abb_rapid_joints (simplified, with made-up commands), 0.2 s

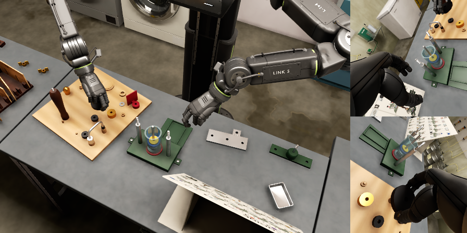R joints 71 60 -102 107 78 -29 -24, 469 -189 133, 13 -6 -99, 37 93 -1, 48, tips 13 8 105, 20 68 105, 5 69 105, -8 35 48, -18 35 43. L joints 74 66 -95 127 54 -46 32, 437 168 221, 0 0 -100, -77 64 0, 50, tips 13 -8 104, 20 -71 105, 5 -71 105, -8 -34 56, -18 -33 50. Torso joints 805. Base. Camera 964 340 985, -53 -25 -81, -45 89 2
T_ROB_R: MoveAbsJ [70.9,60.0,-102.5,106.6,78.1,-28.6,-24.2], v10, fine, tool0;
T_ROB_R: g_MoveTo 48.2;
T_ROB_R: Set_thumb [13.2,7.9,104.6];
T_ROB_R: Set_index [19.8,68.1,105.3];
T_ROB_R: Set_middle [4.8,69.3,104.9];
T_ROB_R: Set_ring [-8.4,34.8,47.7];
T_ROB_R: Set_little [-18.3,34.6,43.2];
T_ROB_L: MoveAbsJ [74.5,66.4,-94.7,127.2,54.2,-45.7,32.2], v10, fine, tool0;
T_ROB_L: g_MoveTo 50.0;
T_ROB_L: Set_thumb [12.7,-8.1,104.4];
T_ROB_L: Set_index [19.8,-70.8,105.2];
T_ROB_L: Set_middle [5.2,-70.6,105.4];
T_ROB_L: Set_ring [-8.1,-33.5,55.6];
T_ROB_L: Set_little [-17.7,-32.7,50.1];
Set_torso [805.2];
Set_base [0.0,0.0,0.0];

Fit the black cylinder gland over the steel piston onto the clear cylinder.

T_ROB_R: MoveAbsJ [70.3,54.1,-96.7,113.9,54.2,-38.8,11.2], v300, fine, tool0;
T_ROB_R: g_MoveTo 33.2;
T_ROB_R: Set_thumb [13.9,28.0,101.7];
T_ROB_R: Set_index [19.2,57.6,104.1];
T_ROB_R: Set_middle [5.0,59.8,103.0];
T_ROB_R: Set_ring [-8.4,34.5,48.1];
T_ROB_R: Set_little [-17.7,33.9,43.8];
T_ROB_L: g_MoveTo 50.2;
T_ROB_L: Set_thumb [12.7,-8.0,104.4];
T_ROB_L: Set_index [19.8,-71.0,105.2];
T_ROB_L: Set_middle [5.2,-70.5,105.4];
T_ROB_L: Set_ring [-8.2,-33.5,55.6];
T_ROB_L: Set_little [-17.8,-32.5,49.3];
Set_base [-0.1,0.0,0.0];
